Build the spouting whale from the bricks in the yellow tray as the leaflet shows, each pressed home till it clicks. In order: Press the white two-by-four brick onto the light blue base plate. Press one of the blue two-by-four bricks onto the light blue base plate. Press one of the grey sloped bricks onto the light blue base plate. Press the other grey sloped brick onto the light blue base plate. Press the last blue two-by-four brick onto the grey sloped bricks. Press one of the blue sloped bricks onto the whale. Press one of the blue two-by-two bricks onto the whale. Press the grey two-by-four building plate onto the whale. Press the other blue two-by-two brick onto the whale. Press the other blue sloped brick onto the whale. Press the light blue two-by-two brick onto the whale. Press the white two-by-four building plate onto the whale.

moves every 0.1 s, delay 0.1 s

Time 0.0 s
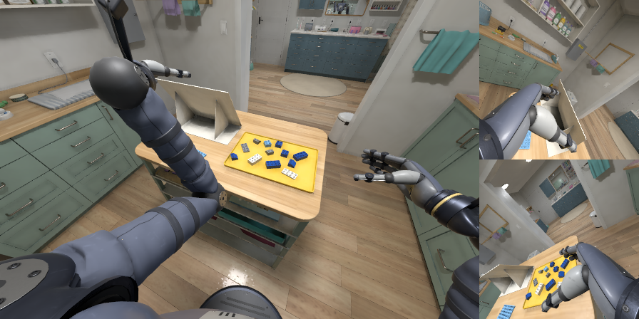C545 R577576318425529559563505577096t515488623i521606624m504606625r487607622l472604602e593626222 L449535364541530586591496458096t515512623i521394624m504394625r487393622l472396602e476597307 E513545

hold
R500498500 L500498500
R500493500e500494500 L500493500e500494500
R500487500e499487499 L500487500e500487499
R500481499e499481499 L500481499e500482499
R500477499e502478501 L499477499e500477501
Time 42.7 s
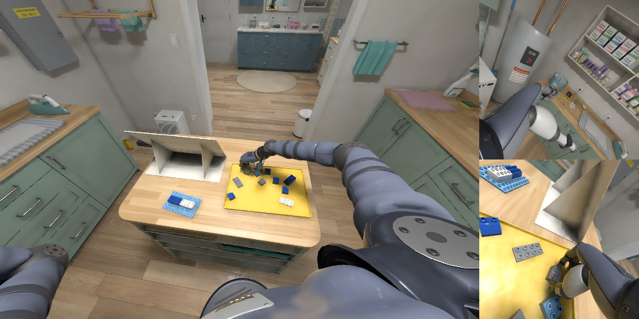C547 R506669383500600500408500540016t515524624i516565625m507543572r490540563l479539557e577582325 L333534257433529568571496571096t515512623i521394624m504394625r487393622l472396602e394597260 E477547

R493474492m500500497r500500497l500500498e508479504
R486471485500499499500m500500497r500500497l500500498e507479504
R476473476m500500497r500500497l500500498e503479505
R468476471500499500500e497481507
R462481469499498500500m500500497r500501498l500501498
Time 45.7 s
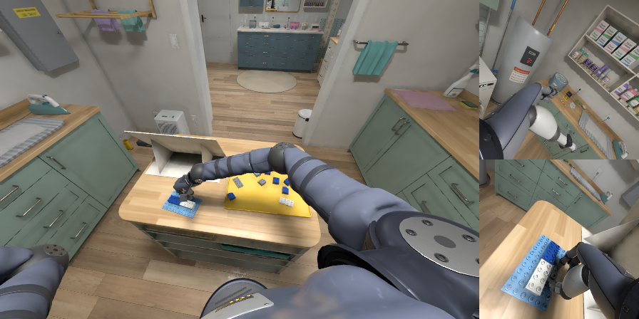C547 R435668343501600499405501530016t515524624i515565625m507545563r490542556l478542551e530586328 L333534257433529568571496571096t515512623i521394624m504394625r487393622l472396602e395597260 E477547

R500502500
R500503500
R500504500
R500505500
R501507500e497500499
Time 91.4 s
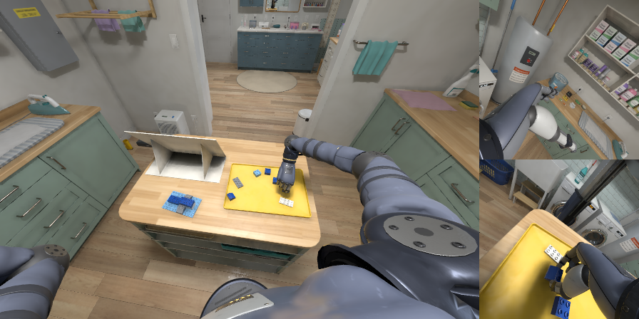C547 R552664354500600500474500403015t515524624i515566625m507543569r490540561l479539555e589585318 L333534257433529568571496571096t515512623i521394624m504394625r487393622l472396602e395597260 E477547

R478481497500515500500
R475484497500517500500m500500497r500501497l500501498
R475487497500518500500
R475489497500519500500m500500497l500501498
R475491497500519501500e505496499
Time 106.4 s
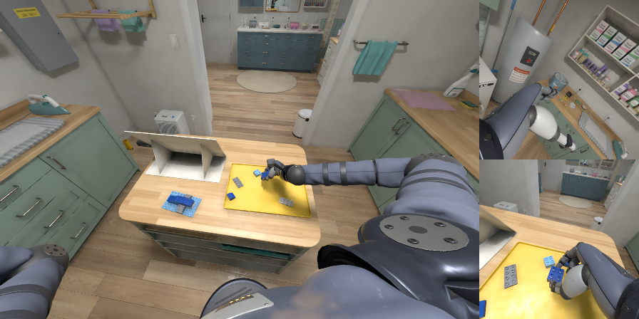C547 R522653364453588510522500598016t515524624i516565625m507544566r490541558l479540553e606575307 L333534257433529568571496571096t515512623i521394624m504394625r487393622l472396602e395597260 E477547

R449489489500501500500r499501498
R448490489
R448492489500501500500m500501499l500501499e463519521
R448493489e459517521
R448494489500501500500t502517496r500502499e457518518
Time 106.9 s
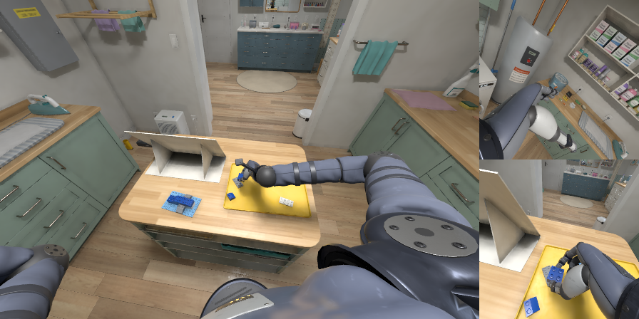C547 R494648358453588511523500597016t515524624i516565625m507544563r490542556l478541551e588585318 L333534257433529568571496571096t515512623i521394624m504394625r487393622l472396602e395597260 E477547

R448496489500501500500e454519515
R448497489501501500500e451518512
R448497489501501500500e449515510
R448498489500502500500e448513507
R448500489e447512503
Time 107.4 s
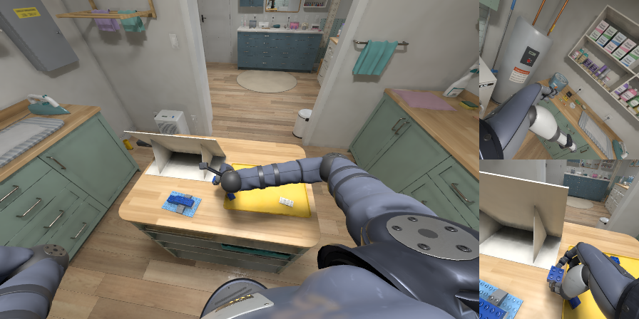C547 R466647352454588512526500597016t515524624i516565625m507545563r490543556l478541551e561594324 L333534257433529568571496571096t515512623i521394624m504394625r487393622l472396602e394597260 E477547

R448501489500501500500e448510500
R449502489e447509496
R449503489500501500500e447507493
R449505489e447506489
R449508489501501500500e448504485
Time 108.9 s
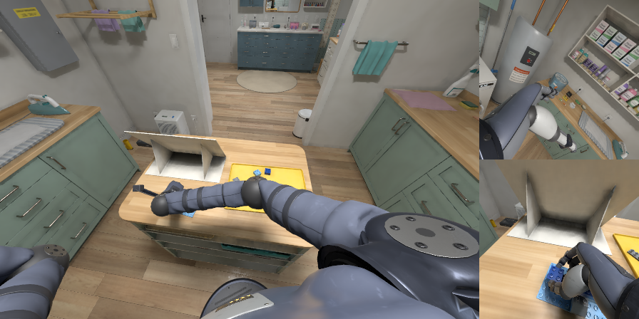C547 R417662341454588514529500596016t517524624i516565625m507545563r490543556l478541551e510602309 L333534257433529568571496571096t515512623i521394624m504394625r487393622l472396602e395597260 E477547

R503501500
R504502501500498500500
R503503501
R502503500
R501503500
R500502500
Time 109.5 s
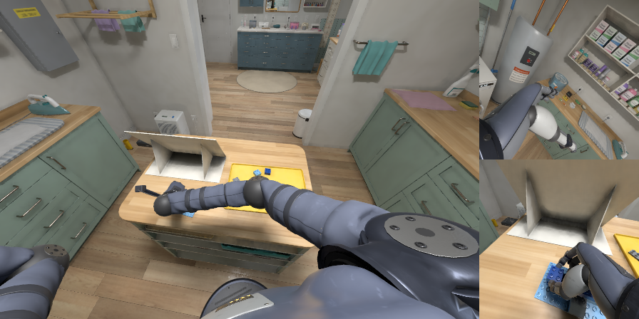C547 R418664341454588513527500596016t517524624i516565625m507545563r490543556l478541551e512603309 L333534257433529568571496571096t515512623i521394624m504394625r487393622l472396602e395597260 E477547

R500502500
R500503500
R500504500
R501505500
R501507499
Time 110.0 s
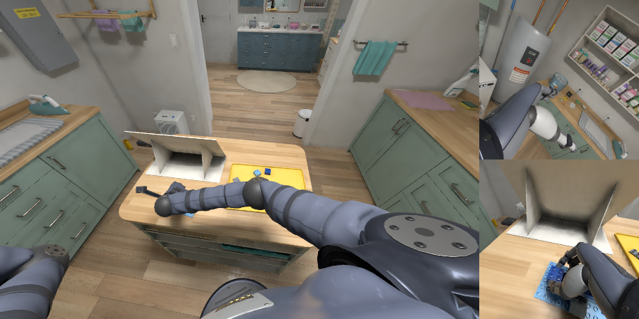C547 R418665341453588513527500596016t517524624i516565625m507545563r490543556l478541551e511604309 L333534257433529568571496571096t515512623i521394624m504394625r487393622l472396602e395597260 E477547

R501509499
R500511499t499516496
R500511500
hold
hold
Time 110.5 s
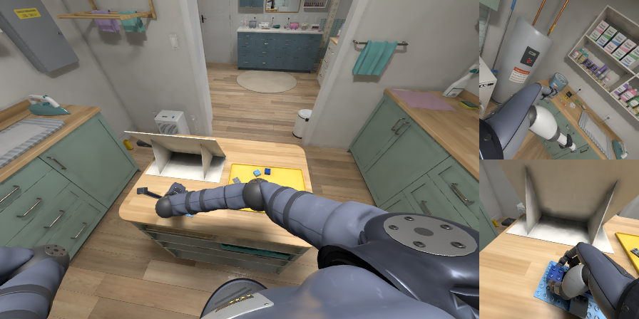C547 R417666342453587514527499596016t518524624i516565625m507545563r490543556l478541551e511604309 L333534257433529568571496571096t515512623i521394624m504394625r487393622l472396602e394597260 E477547

hold
R501507499t499512497i501488497
R501505500t500504499i500496499
R500503500t500499500i500501500e498497502
R500501500t500498500i500502500
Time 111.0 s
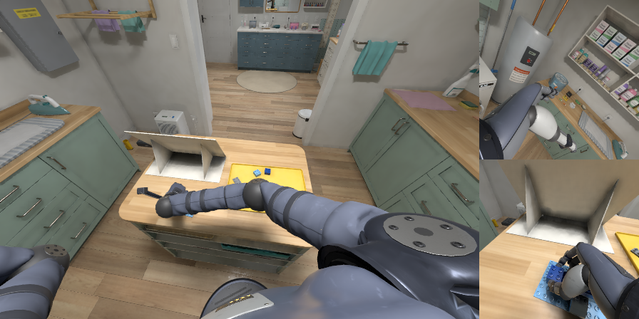C547 R418666341453587513527500596017t518523624i516566625m507545563r490543556l478541551e511604309 L333534257433529568571496571096t515512623i521394624m504394625r487393622l472396602e395597260 E477547

R500499500t500497500i501503500
R500497500t500496500i501504500
R500491500t499493500i500510500m500499505r500498504l500499504
R501483500t498496500i499508500m500500506l500499503
R508476503499503498500m499500506r500498507l501498506
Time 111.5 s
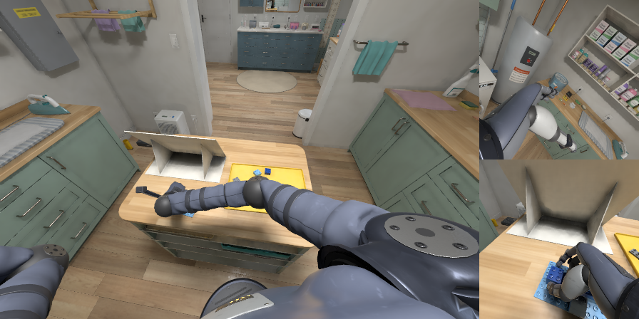C547 R418662341454588513527500596028t517517624i516575626m507544567r490542559l478541553e512602310 L333534257433529568571496571096t515512623i521394624m504394625r487393622l472396602e395597260 E477547

R513474505499504497500t498500500i499502500m499500506l500500503
R509482504500503498500m499499505r500500504l500500503
R504494501r500500502l500500502
Rm500500502r500500502
Rr500500502
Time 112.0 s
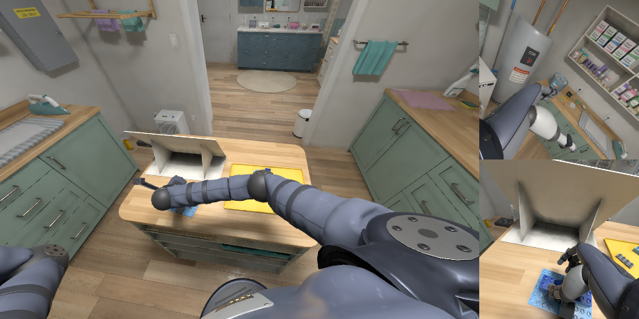C547 R422655342457589515531500595029t515516624i515577625m506543574r490541564l478540558e514600313 L333534257433529568571496571096t515512623i521394624m504394625r487393622l472396602e395597260 E477547

Rl501500501
Rt499497501i499504501
Rt499488501i499513501
Rt500479500i500522499r500499500l500499501
Rt500476498i500523497
Rt501482498i501516497r500499500
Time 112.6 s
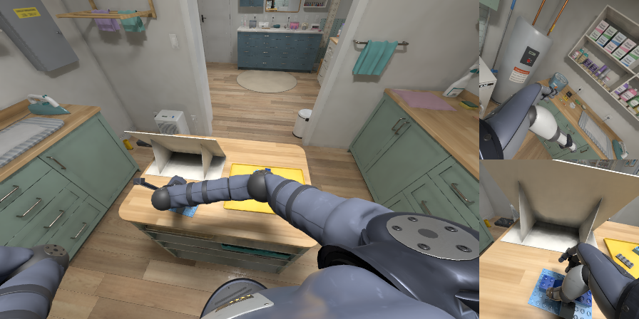C547 R422655342457589515531500595052t515502625i515594626m506544574r490541566l479539559e514600313 L333534257433529568571496571096t515512623i521394624m504394625r487393622l472396602e395597260 E477547

Rt500490498
hold
hold
hold
R519493507498506496500t500512502i500487502e508495508
R538487514497512493500t500516500i499482497e517493514
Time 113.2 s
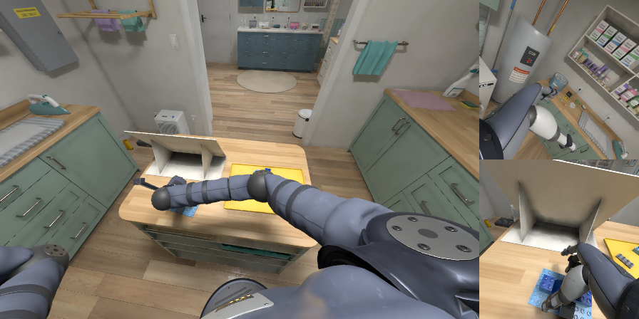C547 R423655343458589515532500595072t515488623i515605624m506544574r490540566l478539560e515600314 L333534257433529568571496571096t515512623i521394624m504394625r487393622l472396602e395597260 E477547

R548489518496515492500t500516498i499483496e521495513
R550495518495515491500t500512492i500487486e520497510
R550500518495516491500t501512485i502489486e520498509
R550503518494516491500t501510486i502490489
R549505518494516491500t501508490i501497495
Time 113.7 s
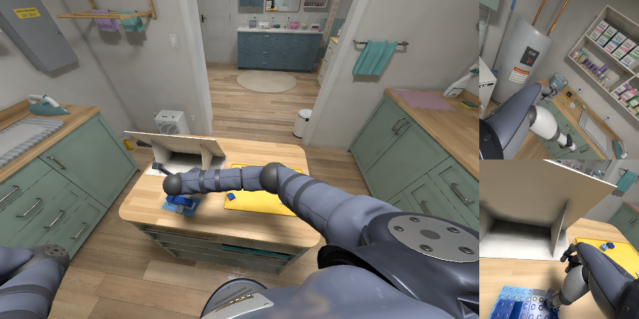C547 R448652352476596517557500582034t516512614i516578610m506544574r490540566l478539560e527598320 L333534257433529568571496571096t515512623i521394624m504394625r487393622l472396602e394597260 E477547

R549507519493515492500i500498498
R549510519493515492500e519499505
R549511518493515493500t500503499i500498500e518498505
R545512517493514494500t500505498i500496499m500500498r500501498l501501498
R539514515494513495500t500501499i500499500m501500500r500501500l501500500
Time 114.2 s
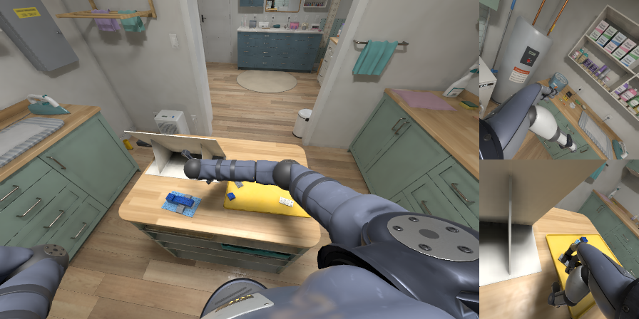C547 R476656362493599508578500563026t516519607i516575607m506544574r490540566l478539560e537598322 L333534257433529568571496571096t515512623i521394624m504394625r487393622l472396602e394597260 E477547

R532515512495510496500m500500501r500500501
R526514510496508497500t500498501i500502501m500500501l500500501
R518514507497506498500
R511512504498503498500
R504507501499501499500
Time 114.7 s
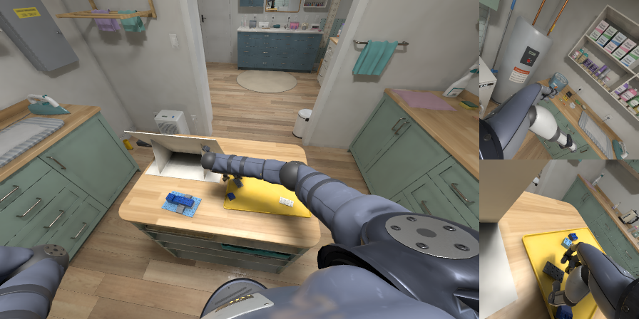C547 R490664367500600500587500550025t516519607i517574608m506544574r490540566l479539559e540600321 L333534257433529568571496571096t515512623i521394624m504394625r487393622l472396602e395597260 E477547

R501502500
hold
hold
R505505499
R510510498
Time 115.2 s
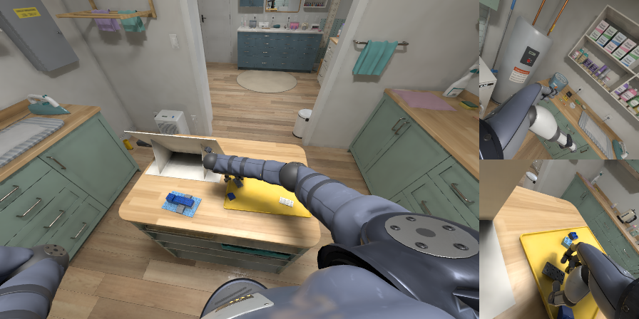C547 R492666367500600500587500550025t516519607i517575608m506544574r490540566l479539559e540601321 L333534257433529568571496571096t515512623i521394624m504394625r487393622l472396602e395597260 E477547

R511512497
R509512497
R505513498e503502499
R503513499e500501499
R501511500
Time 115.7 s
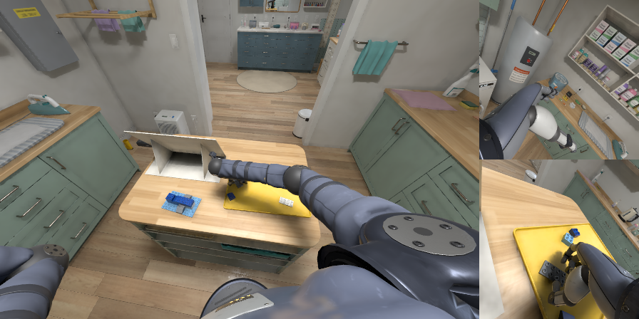C547 R495673366500600500587500550025t516519607i517575608m506544574r490540566l479539559e543603320 L333534257433529568571496571096t515512623i521394624m504394625r487393622l472396602e394597260 E477547

R501510500
R500508499
R500505500
R500502500
hold
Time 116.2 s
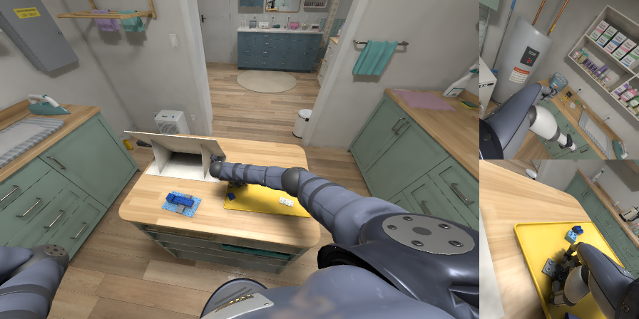C547 R496676366500600500587500550025t516519607i517574607m506544574r490540566l479539559e542604319 L333534257433529568571496571096t515512623i521394624m504394625r487393622l472396602e395597260 E477547

hold
Rt500504500i500496501
hold
Ri500495501
Ri500495501
Rt501502500i501495500
Rt501503500i501495500
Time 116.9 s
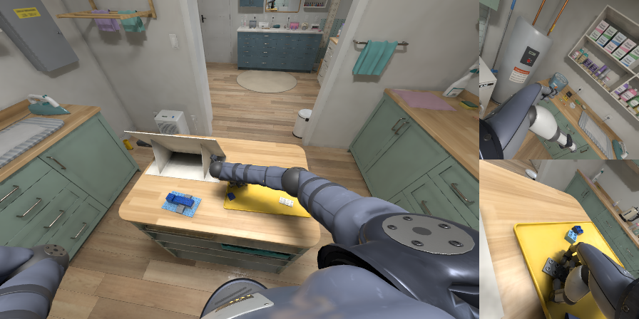C547 R496676366500600500587500550018t516523607i517569608m506544574r490540566l479539559e542604319 L333534257433529568571496571096t515512623i521394624m504394625r487393622l472396602e395597260 E477547

Rt500501500i500499500
Rt500501499i500498499m500500499r500500499
Rt500504498i501495498m500500497r500500497l500500497
Rt500507498i501493498l501500497
Ri501493498m500500497r500500497
R500495500t500507498i501491498m500500497r500500497l501501497
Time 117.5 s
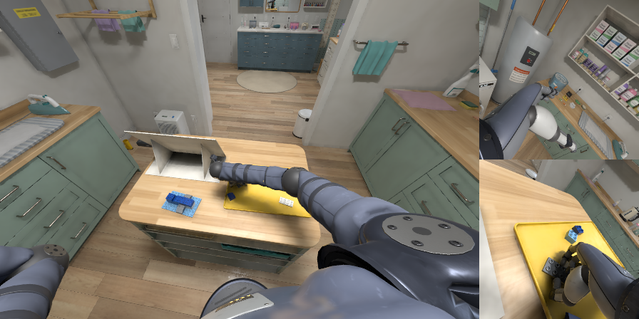C547 R496676366500600500587500550016t517525606i517567607m506544571r490540563l479539557e542604319 L333534257433529568571496571096t515512623i521394624m504394625r487393622l472396602e395597260 E477547

R500488499m500500497
R498479496500498500500m500500497r500500497
R496473490501494500500i502492496m500500497r500500497l500500498
R492470482501489500500
R488471475500485501500m500500497r500501497l500500498
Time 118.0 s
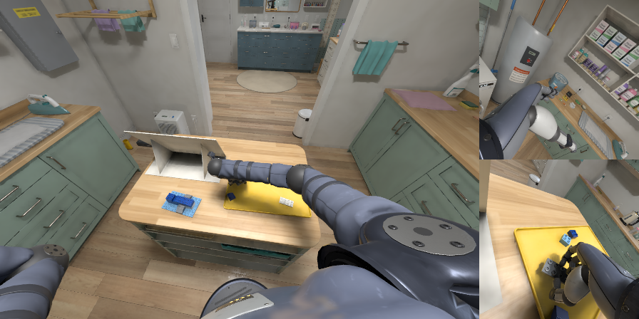C547 R494665362500600501582499557016t517525607i518567608m506544567r490540559l479540553e547602321 L333534257433529568571496571096t515512623i521394624m504394625r487393622l472396602e395597260 E477547

R486474473500483501500e512492505
R485477474500482500500
R483481476500481500500m500501498r500501499l500501499
R482484477500481501500
R482485479500481501500
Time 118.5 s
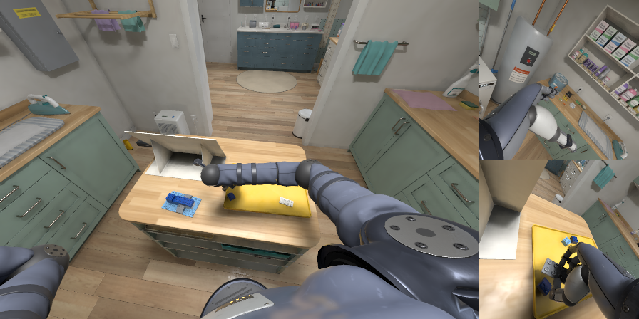C547 R485653348498600501558500581016t517525607i518567608m506545563r490541557l478541552e551598323 L333534257433529568571496571096t515512623i521394624m504394625r487393622l472396602e395597260 E477547

R482486481500481501500t501507497r499501499l500501499
R481488483500481501500
R481489484500481501500e496492505
R480490485500481501500e496491506
R480491486500482501500e495493505
